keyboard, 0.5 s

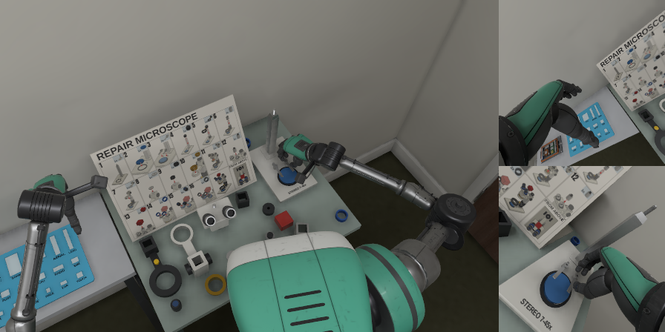R 144 1178 781, -8 98 20, -70 -20 69, 19, tips 15 30 125, 24 64 126, 7 64 125, -9 41 65, -22 39 59. L -380 888 458, 0 100 0, 48 0 -88, 96, tips 15 12 123, 21 -106 124, 4 -106 125, -13 -107 122, -28 -104 102. Base. Camera 1229, 2 84 54, 100 -2 0

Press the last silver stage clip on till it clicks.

R> a2 f4 w11 k4 e12 j2
